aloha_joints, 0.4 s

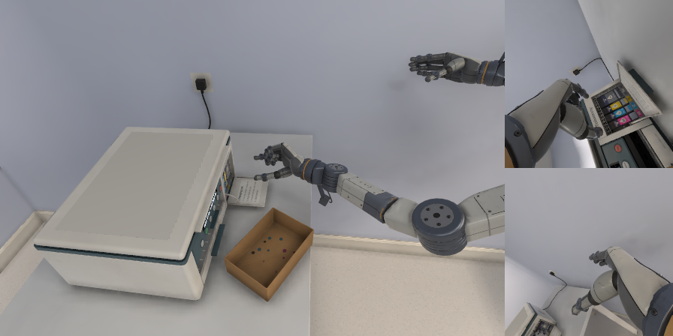R joints 29 14 -28 131 -2 -72 109, 505 -21 1066, 62 77 -19, 78 -62 2, 96, tips 15 -12 123, 21 106 124, 4 106 125, -13 107 122, -28 104 102. L joints 45 51 -53 64 -37 -24 23, 646 466 880, 58 80 -14, -81 59 -1, 47, tips 15 -4 125, 15 -89 126, 6 -44 75, -10 -40 66, -21 -39 59. Torso joints 506. Camera 102 838 1448, 64 -41 -65, -59 -81 -7
[0.782, 0.889, -0.933, 1.116, -0.650, -0.421, 0.400, 0.49, 0.015, -0.004, 0.125, 0.015, -0.089, 0.126, 0.006, -0.044, 0.075, -0.010, -0.040, 0.066, -0.021, -0.039, 0.059, 0.515, 0.249, -0.497, 2.291, -0.040, -1.264, 1.899, 1.00, 0.015, -0.012, 0.123, 0.021, 0.106, 0.124, 0.004, 0.106, 0.125, -0.013, 0.107, 0.122, -0.028, 0.104, 0.102, 0.506]

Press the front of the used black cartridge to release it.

[0.882, 0.976, -1.008, 1.232, -0.404, -0.467, 0.226, 0.49, 0.015, -0.004, 0.125, 0.015, -0.090, 0.125, 0.006, -0.044, 0.075, -0.010, -0.040, 0.066, -0.021, -0.039, 0.060, 0.521, 0.246, -0.495, 2.291, -0.036, -1.272, 1.896, 1.00, 0.015, -0.012, 0.123, 0.021, 0.106, 0.124, 0.004, 0.106, 0.125, -0.013, 0.107, 0.122, -0.028, 0.104, 0.102, 0.464]
